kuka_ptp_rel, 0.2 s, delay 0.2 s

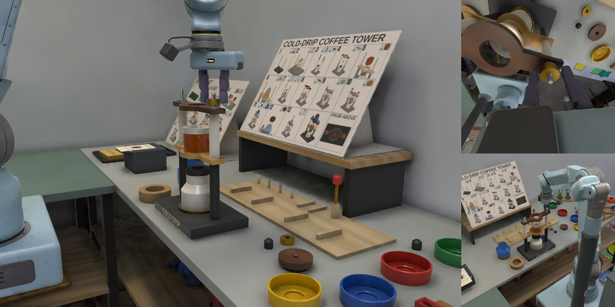R joints 39 15 33 106 -29 73 -52, 480 -90 1082, 0 0 -100, 48 -88 -1, 34. Torso joints 501. Camera 115 -840 1146, 48 85 -21, 87 -49 0

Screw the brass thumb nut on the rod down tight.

PTP_REL {A1 3.28, A2 0.27, A3 3.12, A4 0.29, A5 -0.92, A6 0.14, A7 -21.29}
